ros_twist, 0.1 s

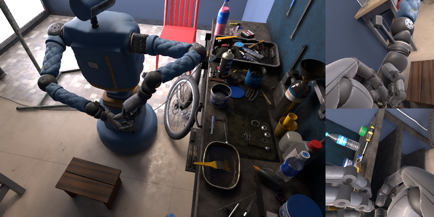R 504 311 85, -42 90 4, 81 40 -44, 0, tips 18 36 108, 24 52 109, 6 45 63, -14 43 56. L 504 306 128, 0 0 -100, -61 80 0, 24, tips 17 -27 123, 25 -68 125, 6 -67 124, -13 -41 66. Camera 1057 563 876, -63 -13 -76, -20 98 0

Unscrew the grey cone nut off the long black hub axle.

right_twist: {linear: {x: 0.000, y: 0.000, z: 0.000}, angular: {x: 0.00, y: 0.00, z: 0.00}}
right_gripper: {position: 0.000}
right_thumb: {thumb_x: 0.000, thumb_y: 0.000, thumb_z: 0.000}
right_index: {index_x: 0.000, index_y: 0.000, index_z: 0.000}
right_middle: {middle_x: 0.000, middle_y: 0.000, middle_z: 0.000}
right_ring: {ring_x: 0.000, ring_y: 0.000, ring_z: 0.000}
left_twist: {linear: {x: 0.008, y: 0.009, z: 0.006}, angular: {x: 0.00, y: 0.03, z: -1.73}}
left_gripper: {position: 0.024}
left_thumb: {thumb_x: 0.000, thumb_y: 0.000, thumb_z: 0.000}
left_index: {index_x: 0.000, index_y: 0.000, index_z: 0.000}
left_middle: {middle_x: 0.000, middle_y: 0.000, middle_z: 0.000}
left_ring: {ring_x: 0.000, ring_y: 0.000, ring_z: 0.000}
